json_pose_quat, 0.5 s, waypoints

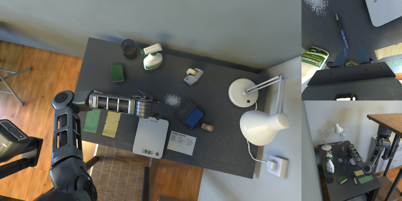R 680 -124 94, 19 11 -98, -93 34 -14, 36. Camera 616 -177 1000, 8 1 -100, 21 -98 0
{"arm": {"position": [0.680, -0.124, 0.094], "rotation": [0.111, -0.573, 0.812, -0.009], "gripper": 0.036}}

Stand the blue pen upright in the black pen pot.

{"arm": {"position": [0.698, -0.200, 0.062], "rotation": [0.181, -0.556, 0.802, 0.125]}}
